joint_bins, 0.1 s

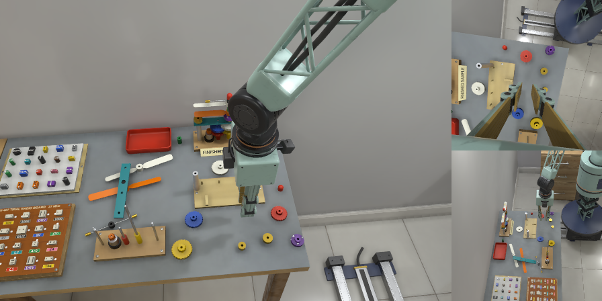R joints 70 43 111 1 24 140, 282 -679 99, 1 -1 -100, 51 86 0, 29. Torso joints 155. Base. Camera 600 -331 879, -37 -51 -78, -81 58 1

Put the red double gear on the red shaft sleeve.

133 128 135 128 122 123 42 128 128 128 128
